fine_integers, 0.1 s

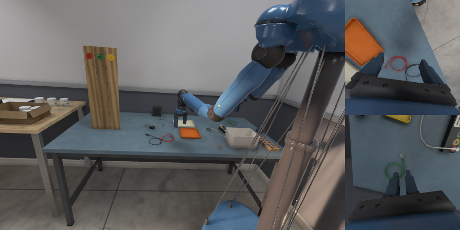R 419 -667 948, -1 0 -100, 29 96 0, 19. L 571 77 950, 0 0 -100, 0 100 0, 94. Base. Camera -77 963 1412, 60 -73 -34, -75 -65 7
41931,-66661,94791,-4627,-31019,1,1938,57127,7731,95043,-1,-31395,-13,9400,0,0,0

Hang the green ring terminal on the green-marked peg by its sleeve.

41955,-66674,92724,-4627,-31022,1,1938,57155,7717,92997,0,-31414,-2,9400,-1,0,-1
